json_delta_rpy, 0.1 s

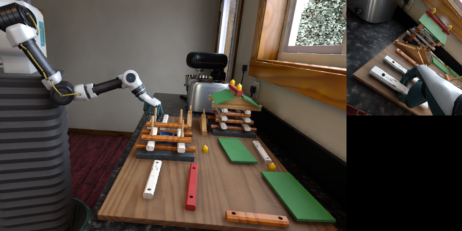R 568 -248 30, 2 -1 -100, 94 -34 2, 20, tips 15 29 124, 24 64 125, 7 64 125, -10 40 65, -21 39 58. Base. Camera 329 -1282 366, 30 91 -28, 95 -29 6

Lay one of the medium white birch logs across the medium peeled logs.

{"arm": {"position": {"x": -0.2, "y": 0.2, "z": 0.4}, "grip": 0.04, "ring": {"ring_x": 0.0, "ring_y": 0.0, "ring_z": -1.3}, "little": {"little_x": 0.5, "little_y": 0.5, "little_z": -1.3}}}
